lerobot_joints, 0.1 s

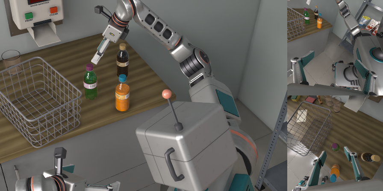R joints 138 52 -69 71 -141 131 -40, 724 -459 234, 45 10 -89, 23 -97 0, 70. L joints 106 34 -28 117 -93 109 -30, 435 79 245, -13 -80 -58, -99 7 14, 144. Torso joints 122. Camera 14 744 1243, 29 -69 -66, -91 -42 4
{"right_j1.pos": 137.8, "right_j2.pos": 51.6, "right_j3.pos": -69.0, "right_j4.pos": 71.2, "right_j5.pos": -140.6, "right_j6.pos": 131.3, "right_j7.pos": -40.2, "right_grip.pos": 49, "left_j1.pos": 106.4, "left_j2.pos": 33.5, "left_j3.pos": -27.6, "left_j4.pos": 116.7, "left_j5.pos": -92.8, "left_j6.pos": 108.8, "left_j7.pos": -29.5, "left_grip.pos": 100, "t1.pos": 122.2}

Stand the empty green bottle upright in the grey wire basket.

{"right_j1.pos": 137.4, "right_j2.pos": 51.1, "right_j3.pos": -69.1, "right_j4.pos": 70.7, "right_j5.pos": -140.5, "right_j6.pos": 130.4, "right_j7.pos": -38.9, "right_grip.pos": 49, "left_j1.pos": 106.3, "left_j2.pos": 33.6, "left_j3.pos": -27.6, "left_j4.pos": 116.7, "left_j5.pos": -92.8, "left_j6.pos": 108.8, "left_j7.pos": -29.5, "left_grip.pos": 100, "t1.pos": 122.2}
